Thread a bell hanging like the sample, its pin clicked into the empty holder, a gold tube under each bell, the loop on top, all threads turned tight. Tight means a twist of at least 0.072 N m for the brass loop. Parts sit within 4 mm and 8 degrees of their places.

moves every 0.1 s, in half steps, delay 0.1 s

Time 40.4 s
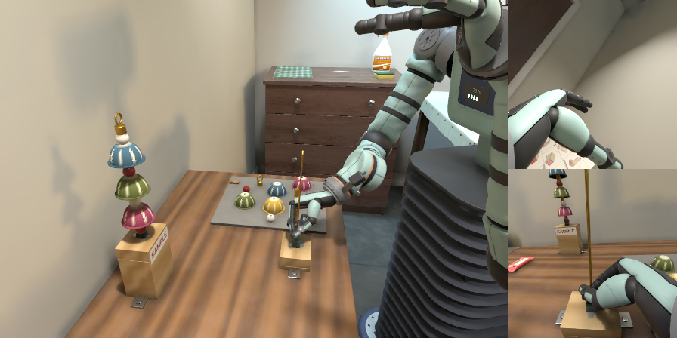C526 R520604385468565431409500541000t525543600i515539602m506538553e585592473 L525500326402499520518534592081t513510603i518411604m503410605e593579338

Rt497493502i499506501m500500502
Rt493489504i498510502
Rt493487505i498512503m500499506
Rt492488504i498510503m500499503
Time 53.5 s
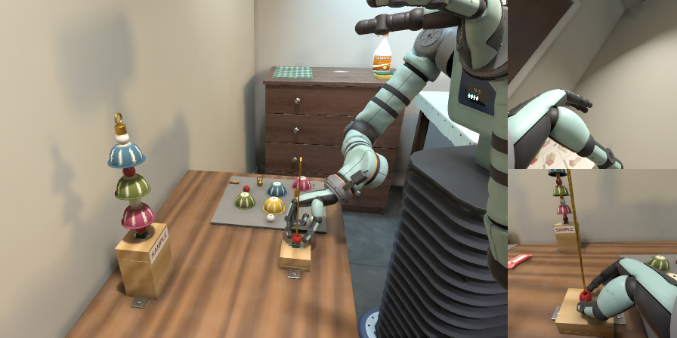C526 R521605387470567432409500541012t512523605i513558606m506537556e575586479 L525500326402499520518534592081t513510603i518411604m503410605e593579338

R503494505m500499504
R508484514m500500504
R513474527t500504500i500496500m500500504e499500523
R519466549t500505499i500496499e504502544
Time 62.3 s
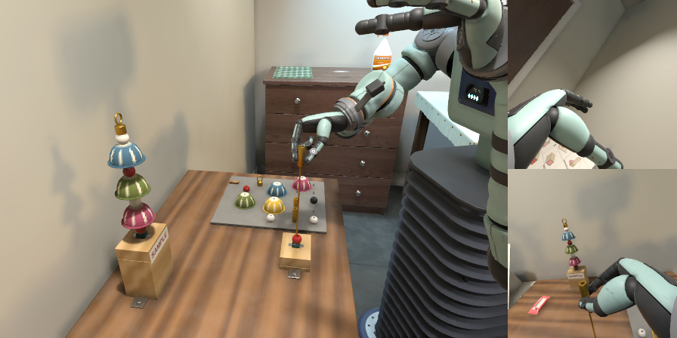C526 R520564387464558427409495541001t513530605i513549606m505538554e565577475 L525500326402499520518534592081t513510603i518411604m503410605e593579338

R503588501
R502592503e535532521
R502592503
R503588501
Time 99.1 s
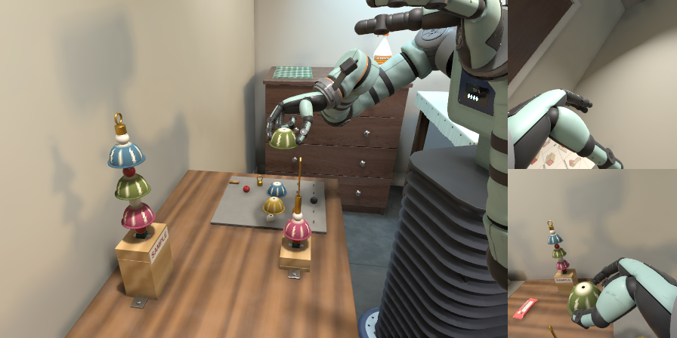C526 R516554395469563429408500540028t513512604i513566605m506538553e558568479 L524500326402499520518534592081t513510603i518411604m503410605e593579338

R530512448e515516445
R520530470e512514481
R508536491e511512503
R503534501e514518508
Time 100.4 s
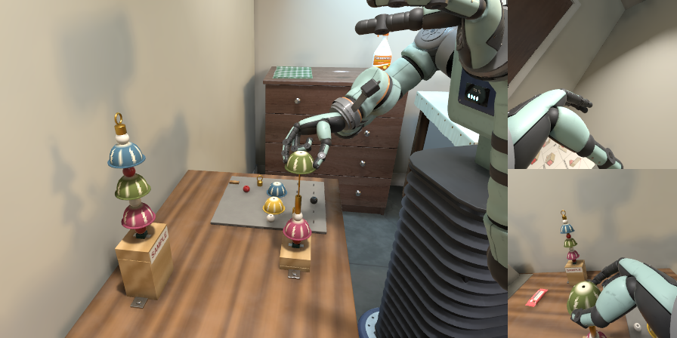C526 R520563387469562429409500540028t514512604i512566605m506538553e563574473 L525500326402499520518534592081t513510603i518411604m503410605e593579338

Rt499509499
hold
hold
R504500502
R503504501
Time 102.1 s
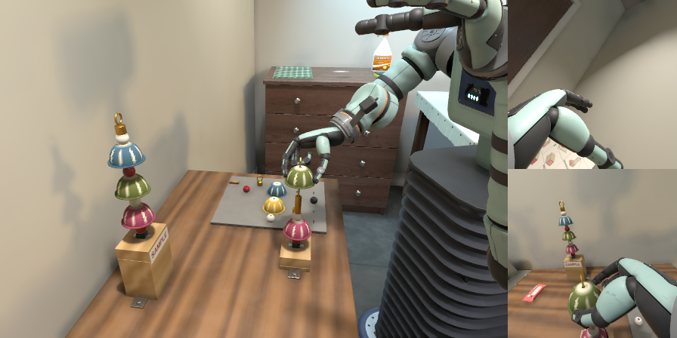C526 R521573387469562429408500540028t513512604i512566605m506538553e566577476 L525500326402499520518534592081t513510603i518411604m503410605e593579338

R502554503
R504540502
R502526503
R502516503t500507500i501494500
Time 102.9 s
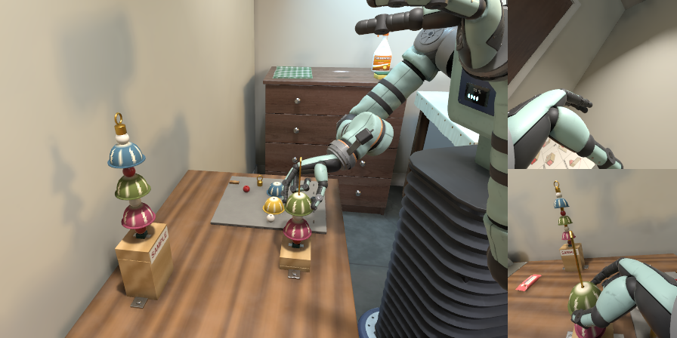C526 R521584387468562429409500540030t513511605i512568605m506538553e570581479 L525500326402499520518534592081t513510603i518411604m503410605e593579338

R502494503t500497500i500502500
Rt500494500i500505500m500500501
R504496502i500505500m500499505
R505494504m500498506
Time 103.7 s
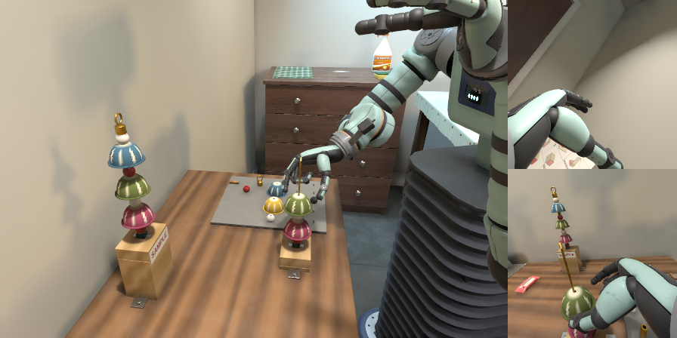C526 R523579395469562428408500540034t513507605i512571605m506536561e571582484 L525500326402499520518534592081t513510603i518411604m503410605e593579338

R489486598t500511500i500488500e508492587
R471512602t500508500i500495500e510482602
R463524604502500499500t500502500i500496500e515476607
R463526604t500503500e519470602
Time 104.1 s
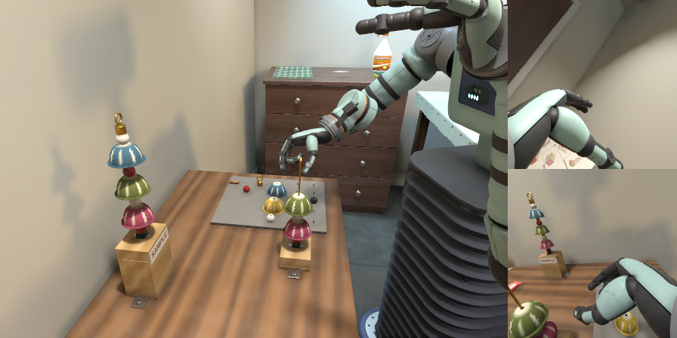C526 R517580417469563429408500540018t513518605i512561605m506537562e573579505 L525500326402499520518534592081t513510603i518411604m503410605e593579338

R462526602t500501499i501495499e523464597
R462524602t500506499i501492499m500500498e527460588
R463524604t500501500i500501500m499500500e529458580
R463524604i500503500e529456571
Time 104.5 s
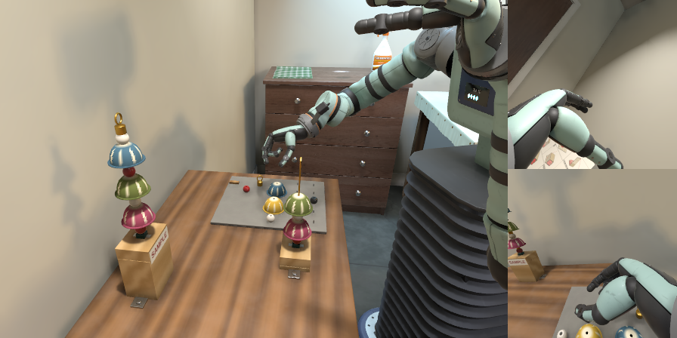C526 R508587439469563429408500540012t513521604i513555605m506537561e578571526 L525500326402499520518534592081t513510603i518411604m503410605e593579338

R462526602m500500501e527456560
R463528597e523460549
R468542573
R473556545
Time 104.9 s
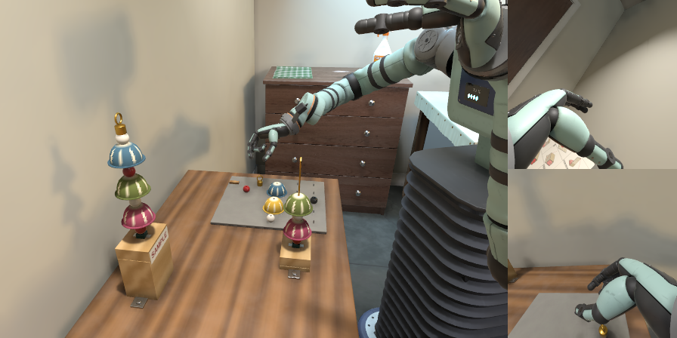C526 R500593457469563429408500540016t513520605i513559605m505537562e583564535 L525500326402500520518534592081t513510603i518411604m503410605e593579338

R481554515503500501500
R493542495
R500522491
R501504495500502500500
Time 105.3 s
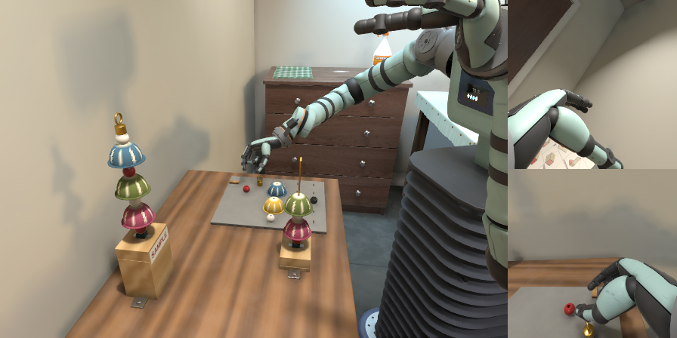C526 R496604460469564429408500540016t513520605i513559605m506537562e584568533 L524500326402500520518534592081t513510603i518411604m503410605e593579338

hold
hold
hold
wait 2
R501496497
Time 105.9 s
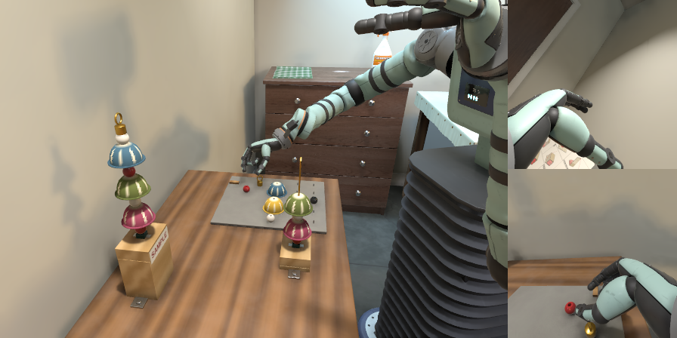C526 R496604460469564429409500540016t513520605i513559605m506537562e584568533 L524500326402500520518534592081t513510603i518411604m503410605e593579338

hold
hold
hold
R498508488
R492522477
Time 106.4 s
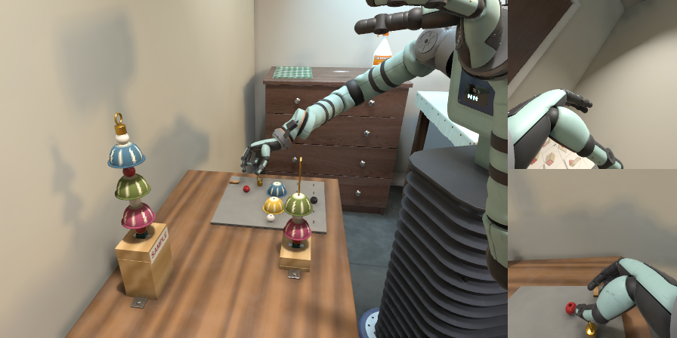C526 R496604459469564430409500540016t513520605i513559605m506537562e584569532 L524500326402499520518534592081t513510603i518411604m503410605e593579338

R490530471
R489532469t500504500i500499501
R492526474t500506500i500497501
R495516482
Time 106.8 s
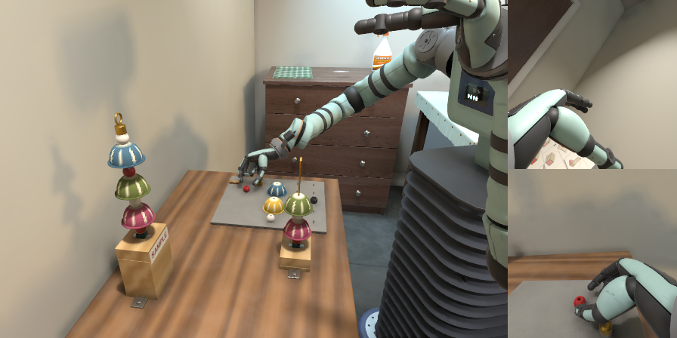C526 R493612453469564429408500540014t513521605i513559605m506537562e582575525 L524500326402500520518534592081t513510603i518411604m503410605e593579338

R500508491t500505500i500494500e491502489
R501500497t500504500i500493500
Rt500504500i500493500
Rt500502499i500496499
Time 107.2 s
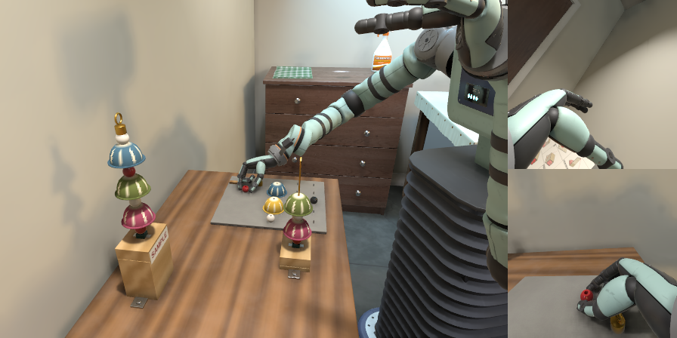C526 R493613451469564429409500540007t513526605i513554606m506537562e581575524 L525500326402499520518534592081t513510603i518411604m503410605e593579338

Rt500506498i500494498m500500498
Rm500500497
R503494501t500509498i501493498
R503480501t500508498m500500497
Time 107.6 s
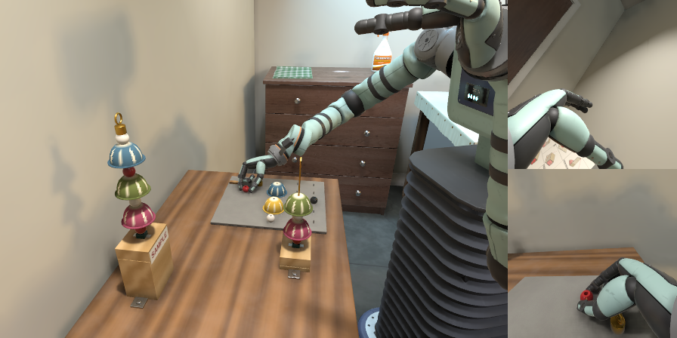C526 R493613451469564430409500540006t513526605i513553606m506537561e581575524 L524500326402500520518534592081t513510603i518411604m503410605e593579338

R502462496
R509438479
R517422461m500500498
R524418445e476490486
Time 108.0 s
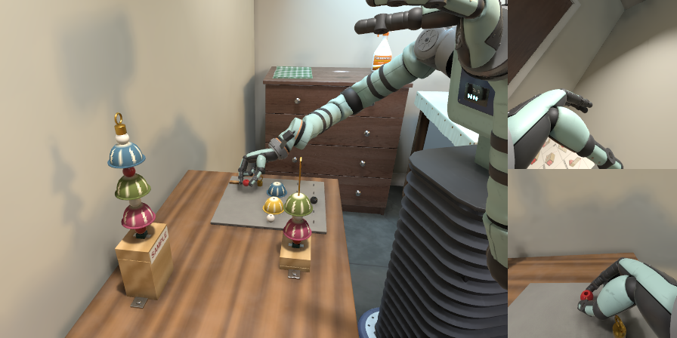C526 R494604449469564430409500541006t512526605i513553606m506537558e579572524 L524500326402499520518534592081t513510603i518411604m503410605e593579338

R529424433e472496475
R532426427e469502462
R531428425e467506454
R529428426e463504447
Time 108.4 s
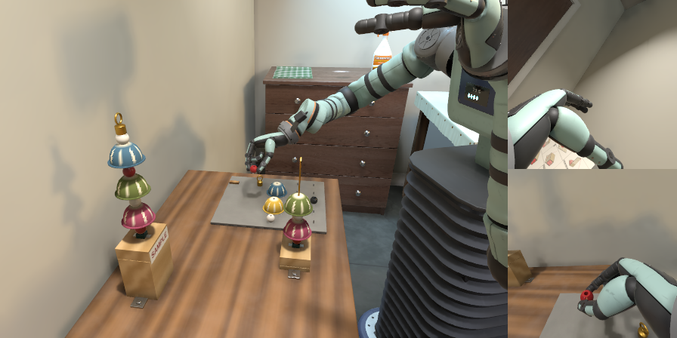C526 R500588434469564430409500541006t512526605i513553606m506537557e573573517 L524500326402499520518534592081t513510603i518411604m503410605e594579338

R530426428e462502441
R530426428e462500434
R532426427e463496427
R532428427e463492422
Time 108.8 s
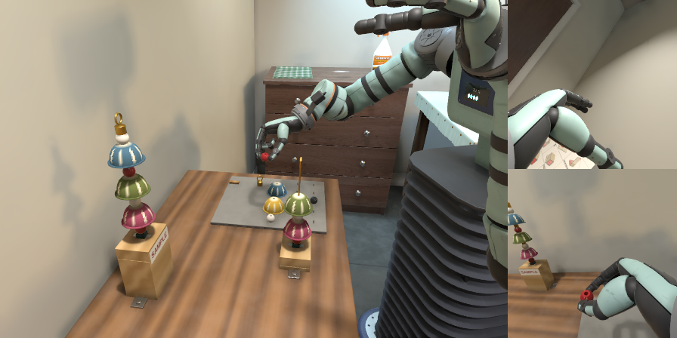C526 R507572418469564430409500541006t512526605i513553606m506537557e565573502 L524500326402499520518534592081t513510603i518411604m503410605e593579338

R530428428
R532436427
R534446426
R532466427e488488422
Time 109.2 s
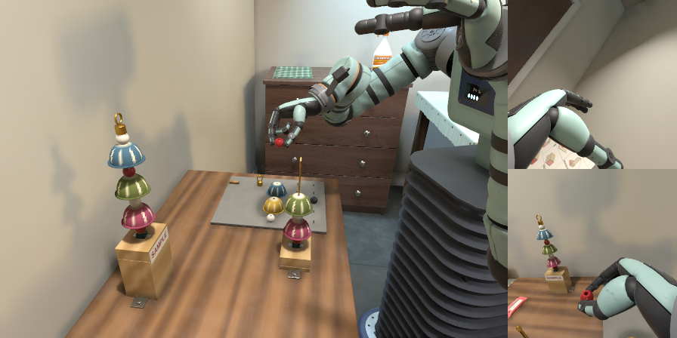C526 R514558402469564430409500540006t512526605i513553606m506537557e560571483 L524500326402499520518534592081t513510603i518411604m503410605e593579338

R529486430e494490437
R525498447498500501500e500496452
R519502461
R510500481
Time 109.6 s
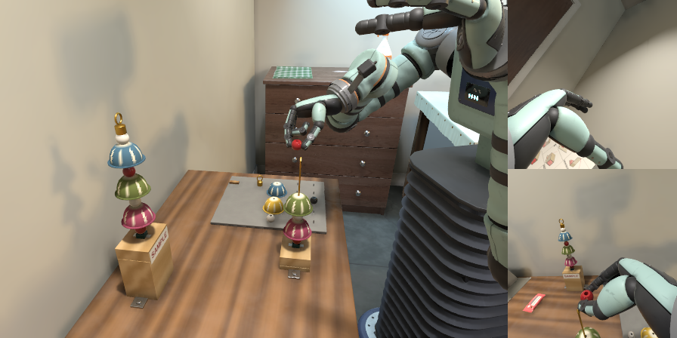C526 R520556388469564429409500541006t512526605i513553606m506537557e560570471 L525500326402499520518534592081t513510603i518411604m503410605e593579338

hold
R502498503
hold
hold
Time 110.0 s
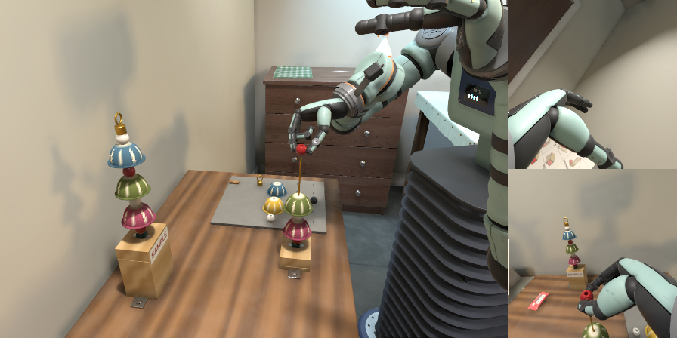C526 R520556387469563429409500541006t512526605i513553606m506537557e560570470 L525500326402499520518534592081t513510603i518411604m503410605e593579338

hold
hold
R503498505
hold
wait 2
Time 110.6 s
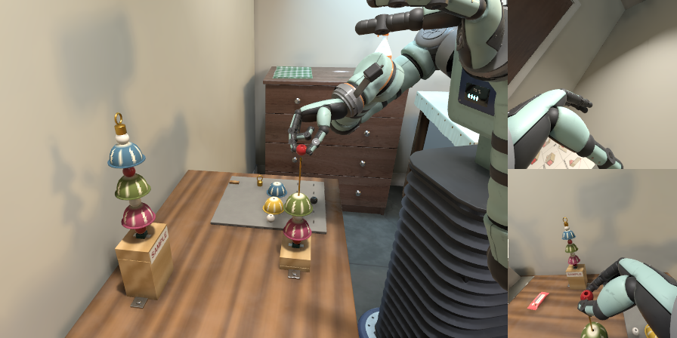C526 R521556387469563429409500541006t512526605i513553606m506537557e560570471 L525500326402499520518534592081t513510603i518411604m503410605e593579338

R500496500500500496500
R499496498499500489500
R502500499499500489500
R503504501
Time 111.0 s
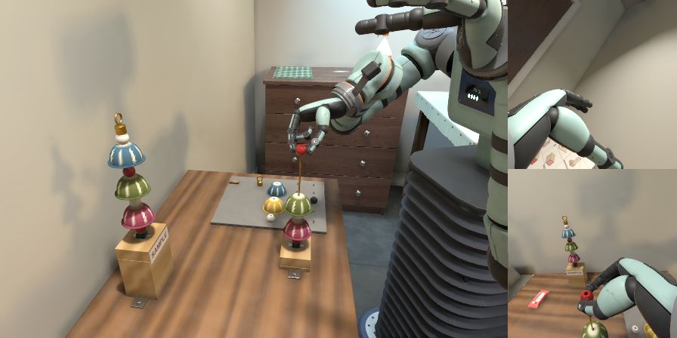C526 R520556387472564429409505540006t512526605i513553606m506537557e561570469 L525500326402499520518534592081t513510603i518411604m503410605e593579338

R501506502
R502506503
R504506502
R503506501
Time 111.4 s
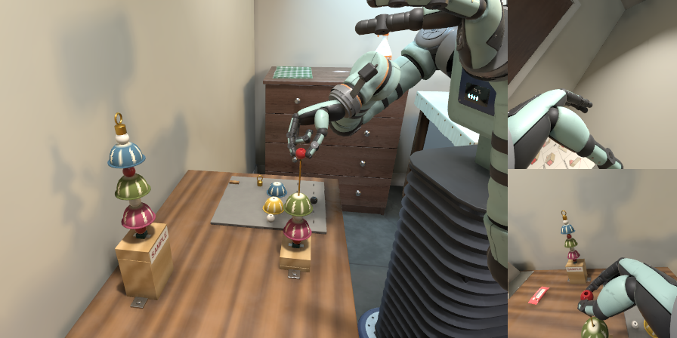C526 R520558387473565429409506540006t512526605i513553606m506537557e561571469 L525500326402499520518534592081t513510603i518411604m503410605e593579338

R501504502
hold
hold
hold
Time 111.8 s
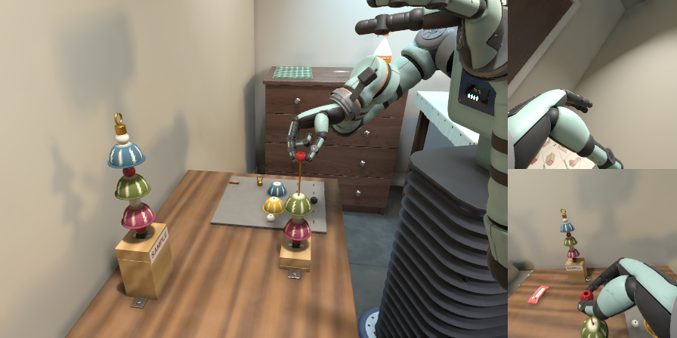C526 R520559387473565429409506540006t512526605i513553606m506537557e561571470 L525500326402499520518534592081t513510603i518411604m503410605e593579338

R504510502
R504528502e500504516
R502548503
R500560504e518524520
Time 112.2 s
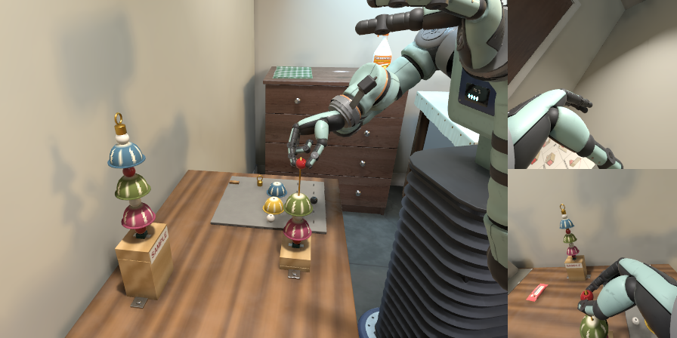C526 R520566387472565429409506541006t512526605i513553606m506537557e562573473 L525500326402499520518534592081t513510603i518411604m503410605e593579338

R502552503e527530510
R503538501e520522507
R503526501
R502518503t501505499i501495499m500500499
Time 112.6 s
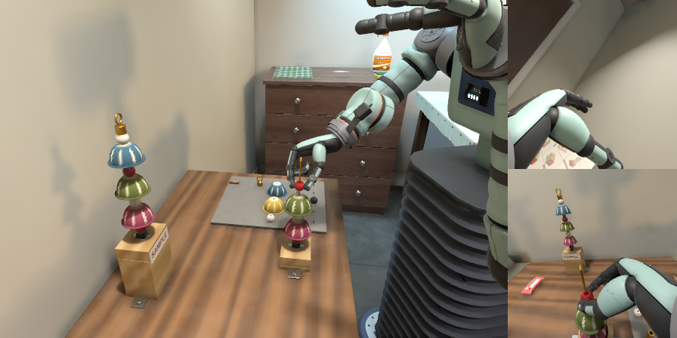C526 R520575387473565429409506540006t512526605i513553606m506537557e566577474 L525500326402499520518534592081t513510603i518411604m503410605e593579338

R502508503t500502500i500498500m500500499
Rt500499500i500501500m500500501
Rt500499500i500501500m500500501
R504496502t500498500i500502500
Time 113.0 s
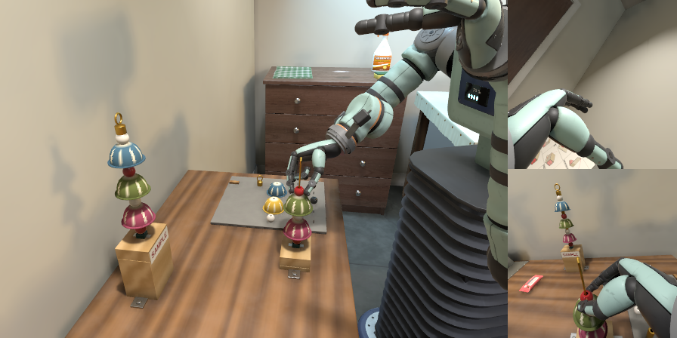C526 R520577387473565429409506540008t512525605i513554606m506537557e567578475 L524500326402499520518534592081t513510603i518411604m503410605e593579338

R503494505t500498500i500502500
Rt500495500i500506500m500500501
R502496503t501494499i500506499m500499503
R503494505
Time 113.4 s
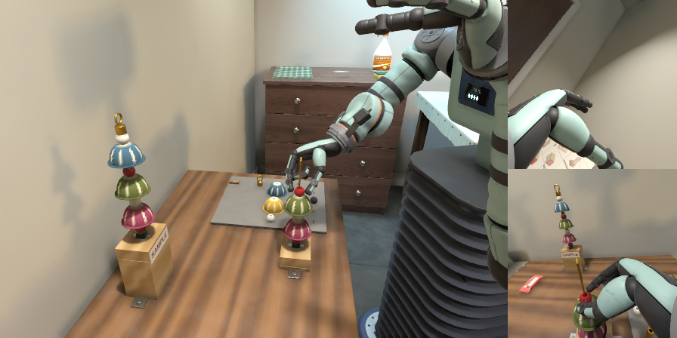C526 R521577387473565429409506540014t512521605i513559606m506537558e567578476 L525500326402499520518534592081t513510603i518411604m503410605e593579338

R507486512m500500504
R512478525t500504500i500496500
R516478548e506508535
R521488569501500502500m499500501e512512558
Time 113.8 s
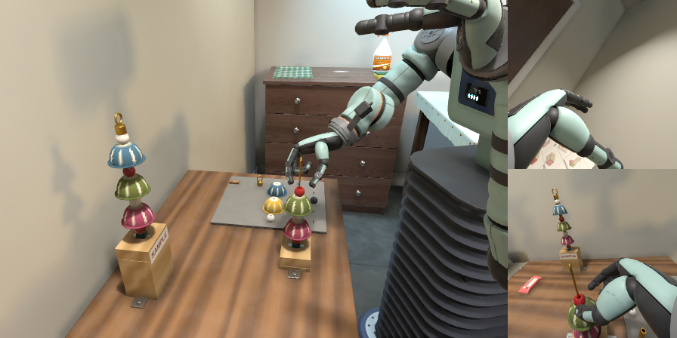C526 R523574393473565429409506540014t513521604i513558605m506537562e568580480 L525500326402499520518534592081t513510603i518411604m503410605e593579338

R520514580502500503500e523516577
R515540583t500505499i500495499m500500498e531514591
R512550583502500503500t500499500i500498500m500500501e535508598
R514552582t500504499i500495499m500500499e539500597
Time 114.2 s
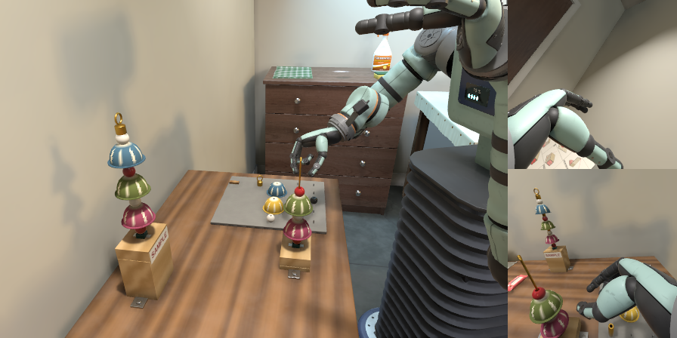C526 R525581411471565430409503540008t513525604i513554605m505536561e574583499 L525500326402499520518534592081t513510603i518411604m503410605e593579338

R515554579504500502500t500498501i500501501m500500502e542494594
R512556569i500501500
R505562545501500502500
R499562519501500502500t500499500
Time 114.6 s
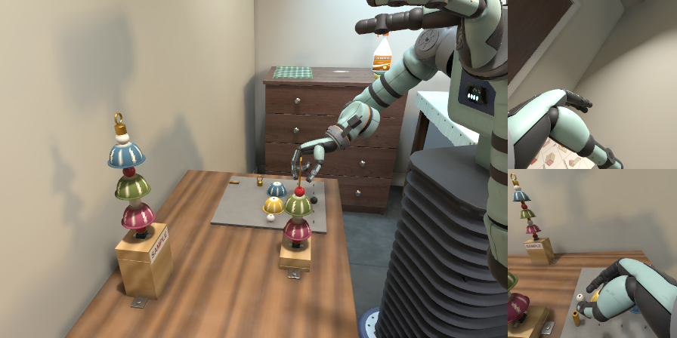C526 R527594425470565430408501540010t513523605i513555605m505536563e583582515 L525500326402499520518534592081t513510603i518411604m503410605e593579338

R497552499e509504504
R498534492
R499516494
hold
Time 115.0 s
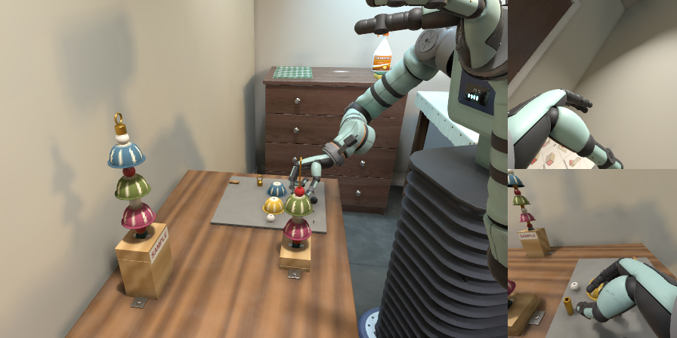C526 R526602424470565431409500540010t513523604i513555605m505536563e584583515 L524500326402500520518534592081t513510603i518411604m503410605e593579338

R503498501
hold
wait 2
R501496497
hold
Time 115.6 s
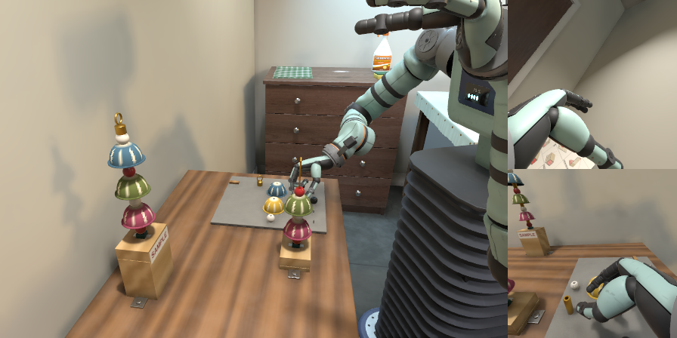C526 R526602424470565431409500540010t513523604i513555605m505536563e584583515 L524500326402499520518534592081t513510603i518411604m503410605e593579338

hold
hold
R497510490
R492524477
R489530472
